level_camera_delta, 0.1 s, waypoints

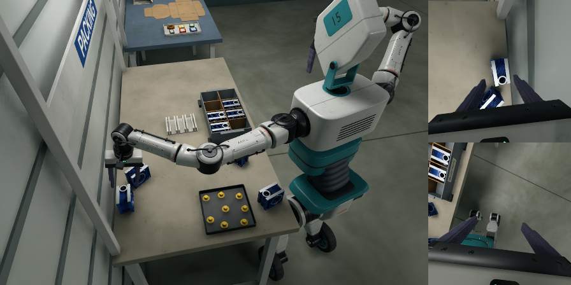R 493 709 1233, 0 100 0, 90 0 44, 128. L -365 915 712, -19 98 -4, -96 -19 -22, 80. Base. Camera 1038, -1 70 72, 100 1 0

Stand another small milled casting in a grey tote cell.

R499501500500500500500 L489505487499500501500 B500500500
